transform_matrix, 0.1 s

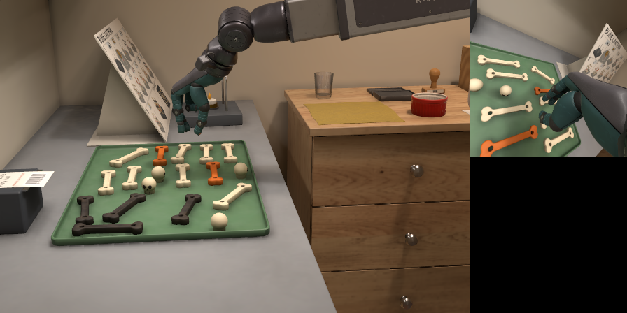R 672 158 97, -2 2 -100, 97 -22 -2, 21, tips 15 30 122, 23 65 123, 6 65 123, -8 31 78, -19 33 70. Base. Camera 110 1231 431, 38 -87 -31, -92 -39 -2
matrix: 0.223 0.975 -0.018 0.672 0.975 -0.223 0.017 0.158 0.013 -0.021 -1.000 0.097; gripper: 0.021; thumb: 0.015 0.030 0.122; index: 0.023 0.065 0.123; middle: 0.006 0.065 0.123; ring: -0.008 0.031 0.078; little: -0.019 0.033 0.070
base: 0.000 0.000 0.000

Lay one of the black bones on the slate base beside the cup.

matrix: 0.094 0.996 -0.011 0.651 0.995 -0.093 0.017 0.220 0.016 -0.013 -1.000 0.084; index: 0.024 0.065 0.123; middle: 0.006 0.066 0.123; little: -0.018 0.033 0.071
